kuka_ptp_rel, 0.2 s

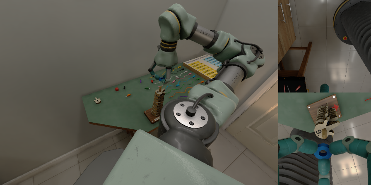R joints 87 112 -59 131 -125 142 -41, 181 -491 279, 0 0 -100, -99 -16 0, 19, tips 0 -20 132, 14 8 132, -15 8 132. L joints 124 54 -94 125 -101 121 -59, 348 240 340, 0 0 -100, 0 -100 0, 142, tips 0 82 147, 71 -41 147, -71 -41 147. Torso joints 326. Base. Head -60 44. Camera 64 -72 605, 36 -62 -70, -87 -50 0

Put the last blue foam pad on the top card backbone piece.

R: PTP_REL {A1 1.83, A2 1.03, A3 -4.77, A4 1.27, A5 0.57, A6 -4.00, A7 2.05}
R: GRIP(5.0)
L: PTP_REL {A1 0.02, A2 0.00, A3 0.03, A4 0.04, A5 0.02, A6 0.00, A7 0.05}
